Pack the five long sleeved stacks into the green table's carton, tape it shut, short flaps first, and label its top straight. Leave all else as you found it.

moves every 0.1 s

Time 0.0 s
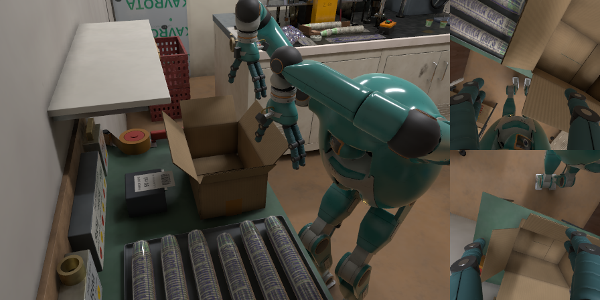C534 R519617515500600500560500420126t500425646i512574647m488574647e533582585 L536630443500600500439499580126t500575645i512426647m488426647e591591395

hold
R500496500e506493501 L500496500
R501488501e516479501 L501487501e496500500
R502480501499500501500e524465501 L501478501499500501500e495497501
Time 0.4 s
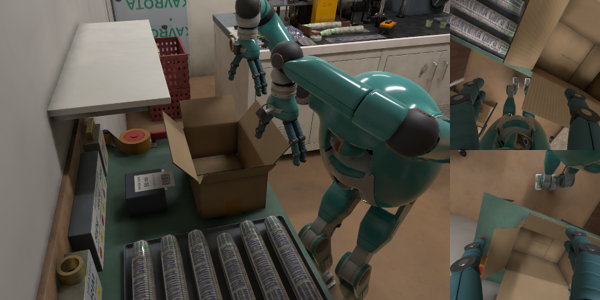C534 R519613516500600500560500420126t500425646i512574647m488574647e536578585 L536626444499600500440499580126t500575645i512426647m488426647e590590395

R502476501e527458500 L501476500e497491503
R500477501e527457497 L500477500e499486504
R499483500e523460495 L499484500e500489503
R498493499501500499500e518470493 L499495499501500499500e499498501
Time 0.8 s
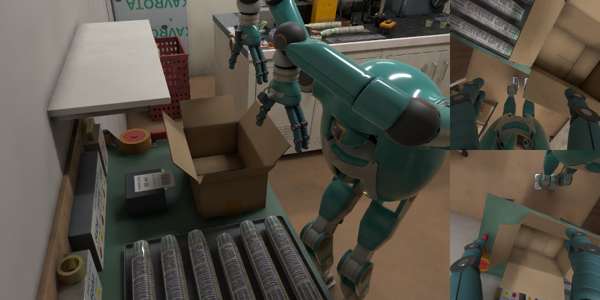C534 R519604516499600499560500420126t500425646i512574647m488574647e548560584 L536617444499600500439499580126t500575645i512426647m488426647e590585397

R498500499e511485493 L499502499e498505499
hold
R500499500
hold
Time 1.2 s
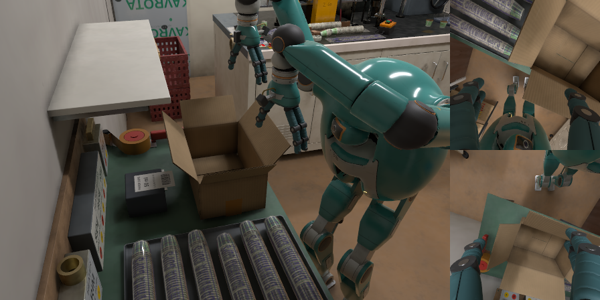C534 R519605515500600500560500420126t500425646i512574647m488574647e550557582 L536619443500600501439499580126t500575645i512426647m488426647e589587397

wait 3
R500500500
hold
L500500500
hold
B501502495
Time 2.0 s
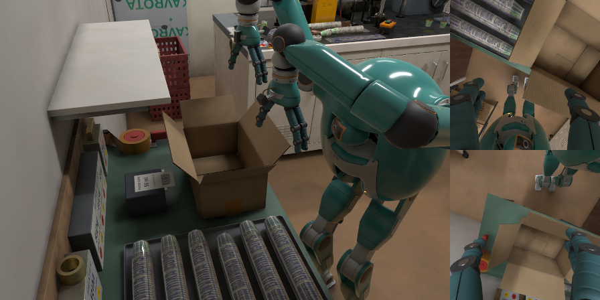C534 R519605515500600500560500420126t500425646i512574647m488574647e550557583 L536618443500600501439499580126t500575645i512426647m488426647e589586397

B504507483
B508513467
B512518452
B515523441
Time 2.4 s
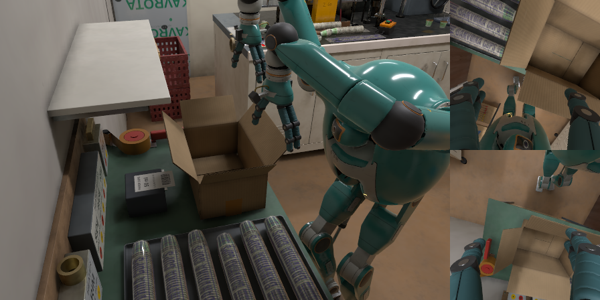C534 R521605520500600500553500415126t500425646i512574647m488574647e558557583 L531618446500600500447499585126t500575645i512426647m488426647e580586395

B516526433
B517527430
B517525432
B515523439
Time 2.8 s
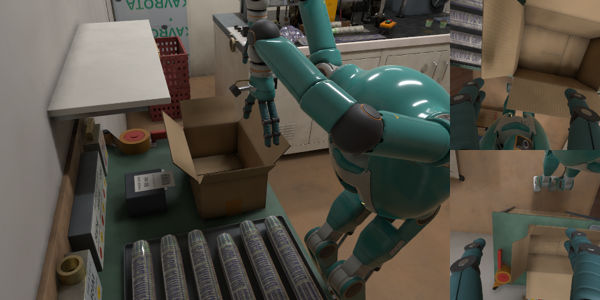C534 R527605527500600500535500406126t500425646i512574647m488574647e577557583 L523618453500600501465499594126t500575645i512426647m488426647e560586393

B512519449
B509514463
B505508479
hold
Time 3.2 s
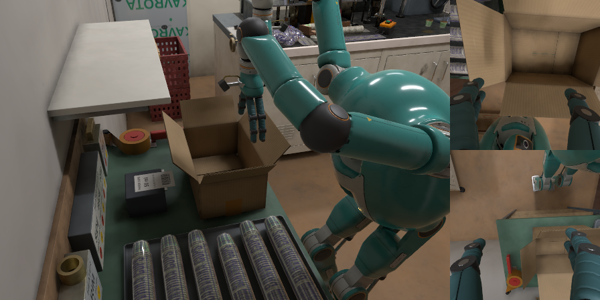C534 R531605531500600500523500403126t500425646i512574647m488574647e587557580 L518618458500600501476499597126t500575645i512426647m488426647e548586394

hold
hold
hold
hold
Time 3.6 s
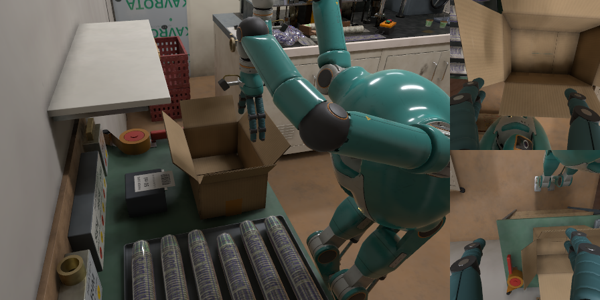C534 R531605532500600500524500403126t500425646i512574647m488574647e587557580 L518618459500600501476499597126t500575645i512426647m488426647e548586395

hold
hold
R501501498498499500500
R502502494495497499500e501501502
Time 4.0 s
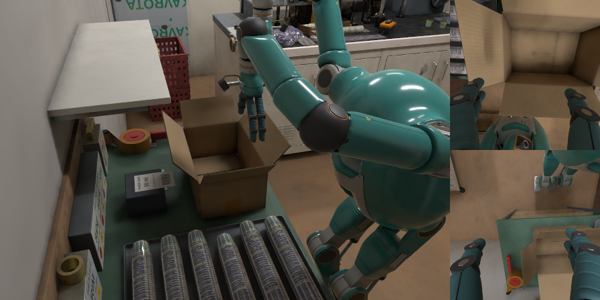C534 R531605531500600499524499403126t500425646i512574647m488574647e587557581 L518618459500600501476499597126t500575645i512426647m488426647e548586395

R502502491492496499500e503501502
R503501488490495499500e504502503
R504501484488494499500e503504505
R504501481485494500500e504505507
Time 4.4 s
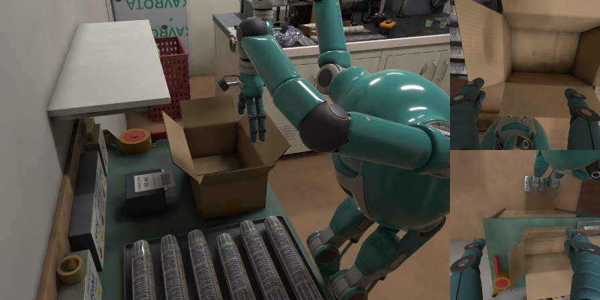C534 R532606526502599485531485406126t500425646i512574647m488574647e588558582 L518618458500600501476499597126t500575645i512426647m488426647e548587394

R504499478482493500500e505506508
R504496475479493500500e505507509
R503493473476493501500e505509510
R502489472474493503500e506509511
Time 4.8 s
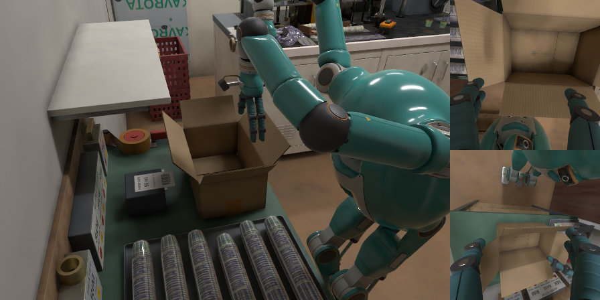C534 R534604514504590456540458419126t500425646i512574647m488574647e590561586 L518618458500600501476499597126t500575645i512426647m488426647e548587394

R500484471473495504500e505510511
R497479472471497506500e505511512
R494475474470499507500e505513512
R490470478469502507500e505514512
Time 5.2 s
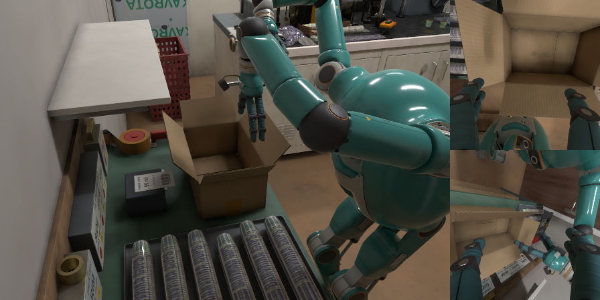C534 R533597503502568427548435441126t500425646i512574647m488574647e592565590 L518618458500600501476499597126t500575645i512426647m488426647e548586394

R485468483469505507500e504515513
R480466489469509508500e503515513
R475468496471513507500e502516513
R470473504473516506500e501517512
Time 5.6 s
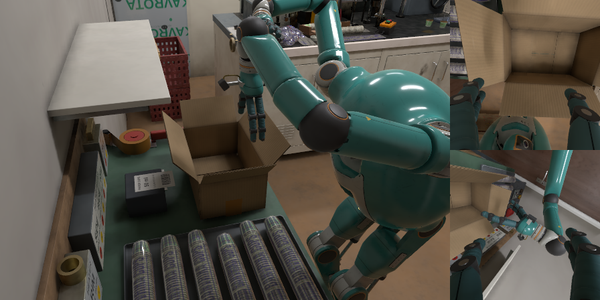C534 R524580496485523404553420472126t500425646i512574647m488574647e594572596 L518618459500600501476499597126t500575645i512426647m488426647e548586394

R465479511476519503500e500517511
R462488515480522500500e498518511
R464500513485522496500e494518511
R470514505491520491500
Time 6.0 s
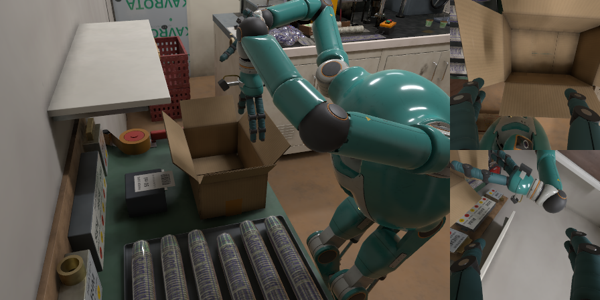C534 R508574502456494410547413483126t500425646i512574647m488574647e592579600 L518618459500600501476499597126t500575645i512426647m488426647e548586394

R479525495497516487500
R484531493503514486500
R479529502508515489500e482510503
R470523518512518493500e484511503
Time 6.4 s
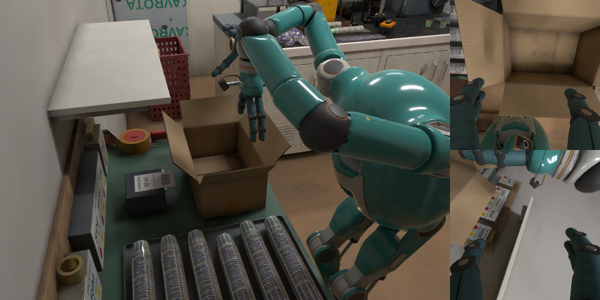C534 R498585502436505423525407473126t500425646i512574647m488574647e584585603 L518618458500600501476499597126t500575645i512426647m488426647e548586394

R466519530516519495500e486510502
R467518536518518494500e488508501
R474520536520515492500e487507501
R482523533521512490500e487507501
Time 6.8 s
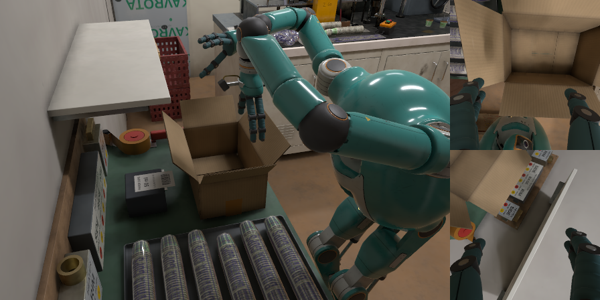C534 R486593514422526443509414449126t500425646i512574647m488574647e578589604 L518618459500600501476499597126t500575645i512426647m488426647e548587394

R490524530521508488500e487505499
R497526527521504486500e486505498
R504523525521501485500e487503498
R510522522521498484500e487501497
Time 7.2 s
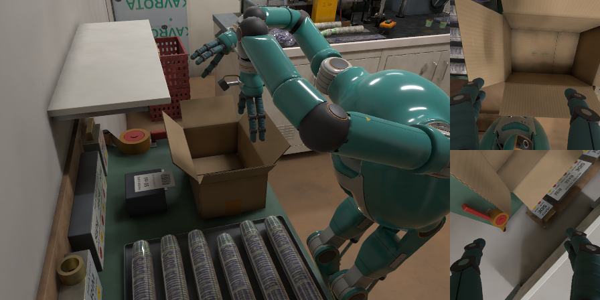C534 R483606528427558464487437423126t500425646i512574647m488574647e573591603 L518618459500600501476499597126t500575645i512426647m488426647e548586395

R515520520520495483500e488501497
R519517517519492483500
R522513515517491484500
R523510514516490484500
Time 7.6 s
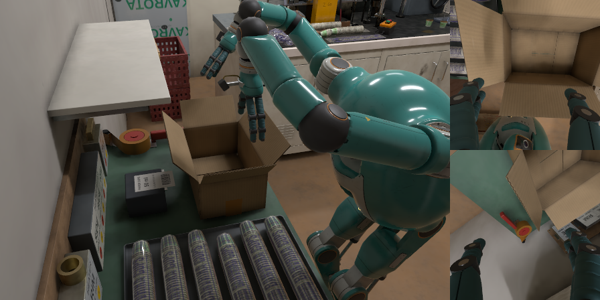C534 R491614536448582477485465408126t500425646i512574647m488574647e569591602 L518618459500600501476499597126t500575645i512426647m488426647e548587395

R524507513515488484500
R524504512513487484500
R524501512511488485500
R523499511510488486500
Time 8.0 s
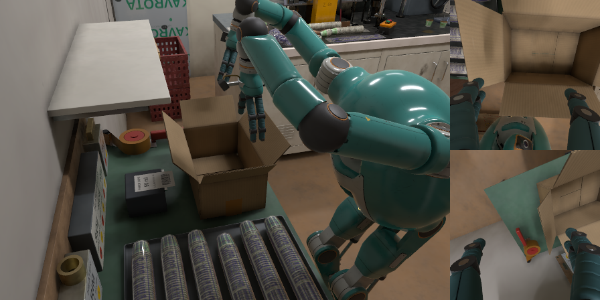C534 R502616541471595487497485401126t500425646i512574647m488574647e565590600 L518618459500600501476499597126t500575645i512426647m488426647e548587395

R521497510509488488500
R519496509508489489500
R517496508507490490500e495496496
R514496507505491491500e497496496
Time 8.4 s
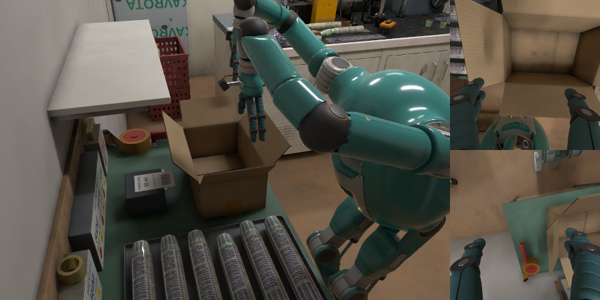C534 R512615546489599495513496401126t500425646i512574647m488574647e562589599 L518618458500600501476499597126t500575645i512426647m488426647e548586394

R512495506504492492500e498496498
R510497505504494494500
R507497504503495496500
R504499503502497497500
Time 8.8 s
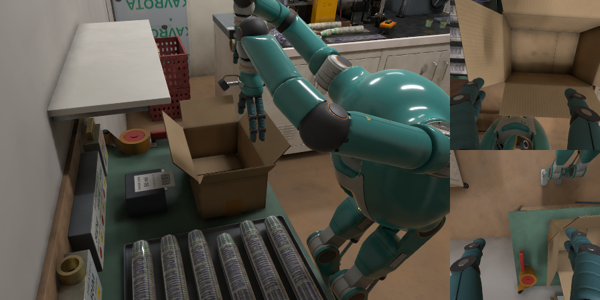C534 R516614548498600499523500403126t500425646i512574647m488574647e561588598 L518618459500600501476499597126t500575645i512426647m488426647e548586394

R502499501
hold
hold
hold
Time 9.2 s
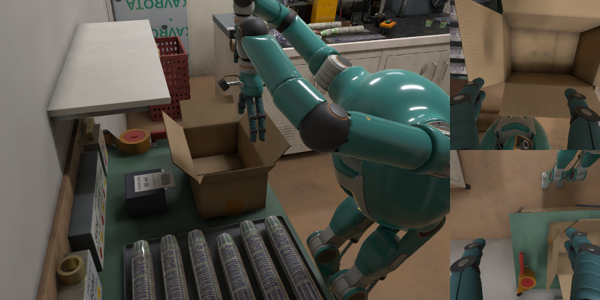C534 R517613548500600500523500403126t500425646i512574647m488574647e561588598 L518618459500600501476499597126t500575645i512426647m488426647e548586394

L503500490500495500500t500492500i500508500m500508500e506495488
L507501478500490501500t500488500i500512500m500512500e513489475
L511501468501486501500t500489500i500511500m500511500e520485465
L513502462501483501500t500491500i500511500m500511500e523489461
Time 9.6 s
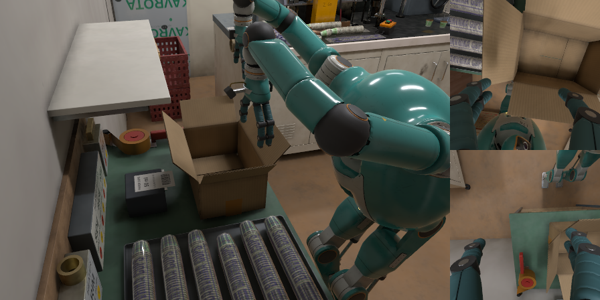C534 R517614548500600500523500403126t500425646i512574647m488574647e561588598 L520619450499600501464499593110t500564646i512437647m488437647e553583385

L513501460501481501500t500493500i500511500m500511500e524495460
L513503459501481501500t500494500i500511500m500511500e523500463
L513501459501481501500t500494500i500511500m500511500
L513502459500481501500t500494500i500511500m500511500
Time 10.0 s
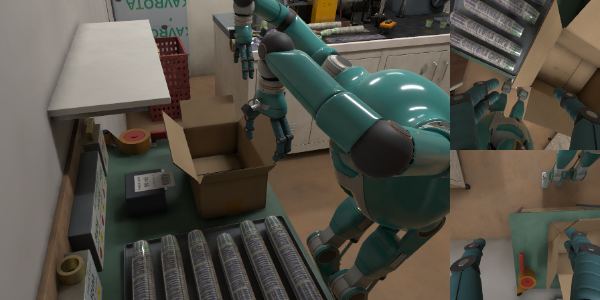C534 R517613548500600500523500403126t500425646i512574647m488574647e561588598 L526619433496600502439496579090t500556646i512450647m488450647e564581368

L513502460500481501500t500493500i500511500m500511500
L513503461501482501500t500492500i500511500m500511500
L512505462501482501500t500491500i500505500m500505500
L512508464500481501500t500491500i500504500m500504500
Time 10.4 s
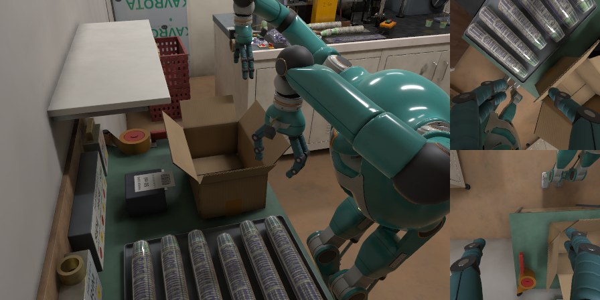C534 R517613548500600500523500403126t500425646i512574647m488574647e561588598 L532621414493600502418493556067t500546646i512462647m488462647e576584355

L512511468500481501500t500491500
L511516471500481501500t500501499i500503499m500503499
L509520474500481501500t500491498i500510498m500510498
L509524478501481501500t500497500i500502500m500502500e525506486
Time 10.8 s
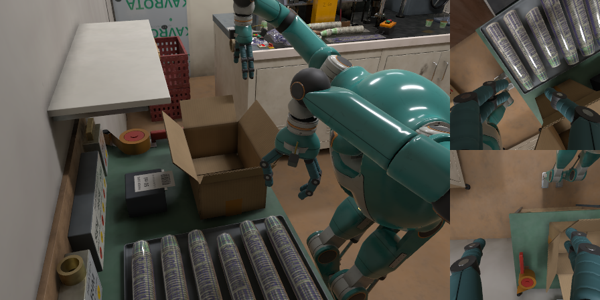C534 R517613548500600500523500403126t500425646i512574647m488574647e561588598 L536629402491600500405492531054t500539645i512468646m488468646e588587347

L509528482501482501500t500487498i500507499m500507499
L508531484500482501500t500500501i500495501m500495501
L507535488501481501500
L506538490501481502500t500505501
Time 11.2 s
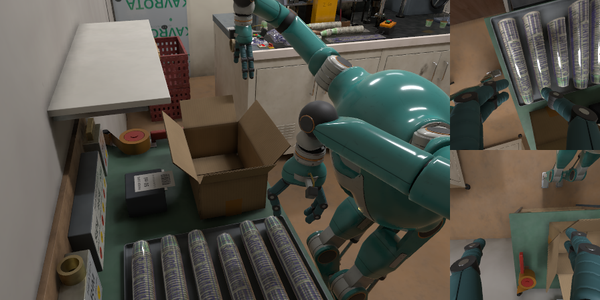C534 R517613548500600500523500403126t500425646i512574647m488574647e561588598 L539643395490599499401490503054t500536646i512465647m488465647e596590342

L506540491500481502500
L506539493500482501500
L505532494501486501500
L504522496501490501500
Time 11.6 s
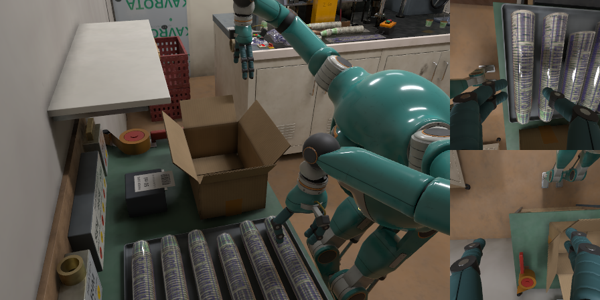C534 R517613548500600500523500403126t500425646i512574647m488574647e561588598 L542658392488599497403488479057t500538646i512464647m488464647e600595339

L502511498
L501504499
L500501500500500500500
hold
hold
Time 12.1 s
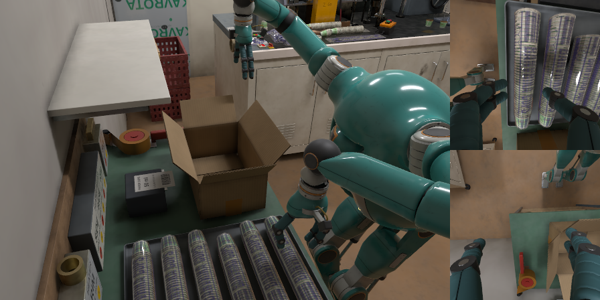C534 R517613548500600500523500403126t500425646i512574647m488574647e561588598 L542660392488599497404488477057t500538646i512464647m488464647e600596339

hold
L498510502
L496522503500499500500
L496528503
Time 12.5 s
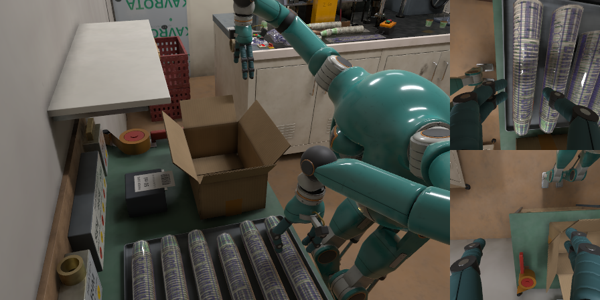C534 R517613548500600500523500403126t500425646i512574647m488574647e561588598 L541666393488599497404488476057t500538646i512464647m488464647e598598339

L497527501
L497524500
L498520500
L499512499
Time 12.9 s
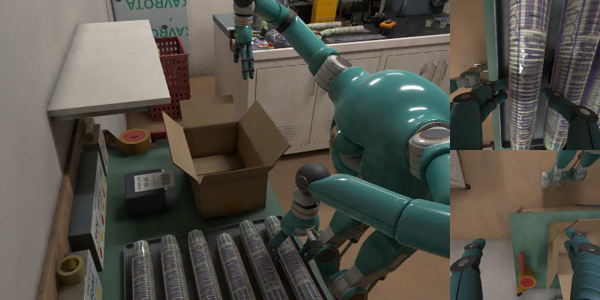C534 R517613548500600500523500403126t500425646i512574647m488574647e561588598 L540676393488599497404488476056t500537645i512464647m488464647e595603339

hold
hold
hold
Lt500495500i500505500m500505500
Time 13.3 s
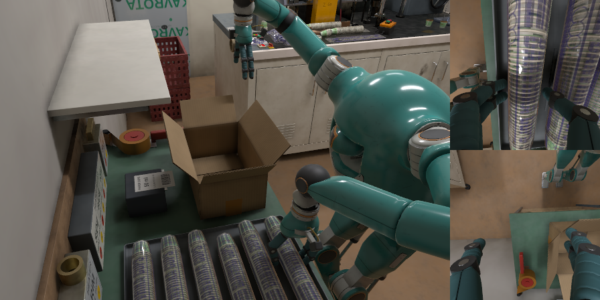C534 R517613548500600500523500403126t500425646i512574647m488574647e561588598 L540676393488599497404488476057t500537646i512464647m488464647e595603339

hold
Lt500495500i500505500m500505500
Lt500495500i500505500m500505500
Lt500498500i500501500m500501500
